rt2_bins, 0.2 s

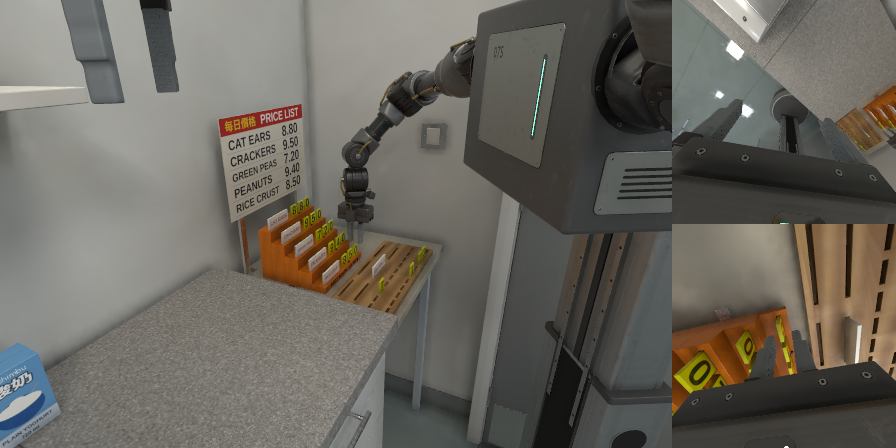R 314 -613 883, 0 0 -100, -87 49 0, 24. L 564 219 1422, 0 0 -100, 0 -100 0, 110. Base. Camera 405 584 1435, -2 -92 -38, -100 3 -2

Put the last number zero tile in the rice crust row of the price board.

0 110 141 153 128 128 128 200 128 128 128 128 128 128 0 128 128 128
